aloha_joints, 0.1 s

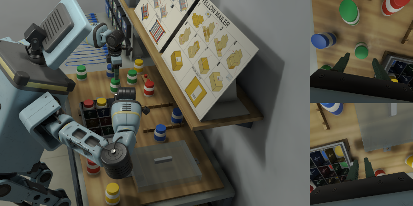R joints 142 82 -100 137 -77 97 -104, 335 -341 131, 0 0 -100, -35 -94 0, 18. L joints 123 20 -85 84 94 -97 -136, 548 74 130, 0 0 -100, -34 -94 0, 68. Torso joints 388. Base. Camera -316 -1271 1208, 51 59 -62, 79 -60 8
[2.149, 0.346, -1.485, 1.466, 1.636, -1.689, -2.366, 0.61, 2.484, 1.425, -1.742, 2.393, -1.349, 1.689, -1.814, 0.17, 0.388, 0.000, 0.000, 0.000]

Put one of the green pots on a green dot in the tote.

[2.147, 0.345, -1.484, 1.455, 1.633, -1.690, -2.376, 0.61, 2.484, 1.426, -1.742, 2.393, -1.348, 1.689, -1.814, 0.17, 0.388, 0.000, 0.000, 0.000]
